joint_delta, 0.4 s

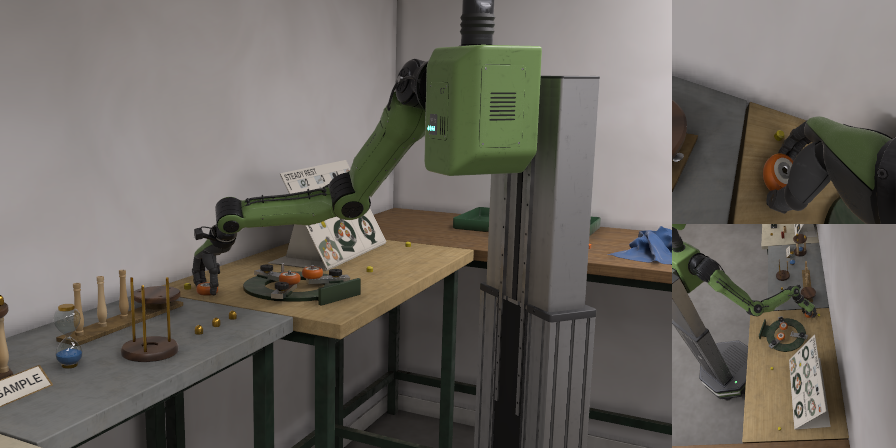R joints 13 36 69 -72 72, 473 -543 17, 0 0 -100, 22 -97 0, 51, tips 15 13 124, 23 78 126, 6 79 125, -10 40 66. Torso joints 853. Base. Camera 866 1364 537, -35 -92 -18, -93 36 1

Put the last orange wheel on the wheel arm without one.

R527515561378537482t501521496i499491498m500489497r500500497 B500500500
